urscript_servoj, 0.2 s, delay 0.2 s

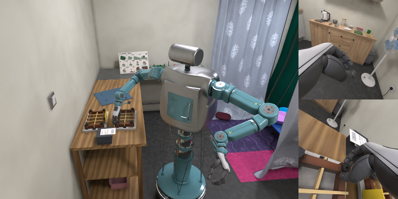R joints -50 60 30 108 81 -36 -29, 298 -481 63, -1 0 -100, 95 32 -1, 30, tips 15 25 125, 24 69 126, 6 69 125. L joints 80 81 -106 122 0 -62 172, 506 423 221, 78 -26 -57, -31 -95 0, 13, tips 15 -33 124, 21 -61 125, 4 -61 125. Torso joints 370. Base. Camera 1219 625 1020, -68 -56 -47, -63 78 -1
servoj([-0.8794, 1.0443, 0.5233, 1.8785, 1.4220, -0.6211, -0.5047]) # right
rq_move(177) # right
set_thumb([0.015, 0.025, 0.125]) # right
set_index([0.024, 0.069, 0.126]) # right
set_middle([0.006, 0.069, 0.125]) # right
servoj([1.3934, 1.4184, -1.8472, 2.1304, -0.0006, -1.0845, 2.9996]) # left
rq_move(220) # left
set_thumb([0.015, -0.033, 0.124]) # left
set_index([0.021, -0.061, 0.125]) # left
set_middle([0.004, -0.061, 0.125]) # left
set_torso([0.370])
set_base([0.000, 0.000, 0.0000])

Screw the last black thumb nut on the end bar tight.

servoj([-0.4814, 1.1284, 0.2901, 1.5593, 1.8613, -1.1218, -1.4702]) # right
servoj([1.3937, 1.4178, -1.8472, 2.1298, 0.0003, -1.0847, 2.9990]) # left
rq_move(221) # left
set_middle([0.004, -0.060, 0.125]) # left
set_base([0.000, 0.000, -0.0001])
